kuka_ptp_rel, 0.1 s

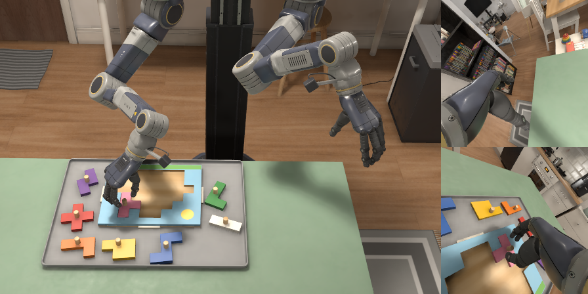R joints 44 48 -70 88 9 -98 77, 526 -300 861, 0 0 -100, 60 -80 0, 34, tips 15 22 125, 24 71 126, 7 71 125, -10 41 62, -22 40 55. L joints -29 83 49 79 -69 -92 -5, 573 271 1119, 0 0 -100, -82 -57 0, 96, tips 15 12 123, 21 -106 124, 4 -106 125, -13 -107 122, -28 -104 102. Torso joints 557. Base. Camera 1437 -70 1990, -70 2 -71, 1 100 3

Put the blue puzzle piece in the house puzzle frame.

R: PTP_REL {A1 -2.50, A2 1.21, A3 0.65, A4 -2.39, A5 1.11, A6 2.29, A7 -1.67}
R: GRIP(34.9)
R: SET_little({little_x 0.3, little_y -0.6, little_z 1.9})
